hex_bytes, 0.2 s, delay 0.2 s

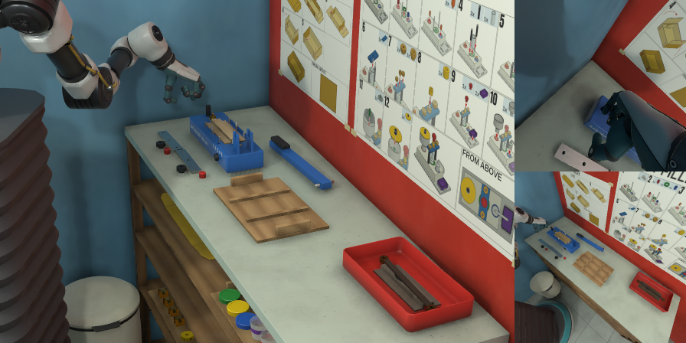R -199 767 2105, -2 100 1, 90 1 44, 24, tips 16 20 107, 16 74 107, 6 43 74, -10 40 66, -21 39 59. Base. Camera 859, 0 42 91, 100 0 0

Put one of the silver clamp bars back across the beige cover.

77074492C88187F80DC0C800800800800800800800800800800800800800800800800800800
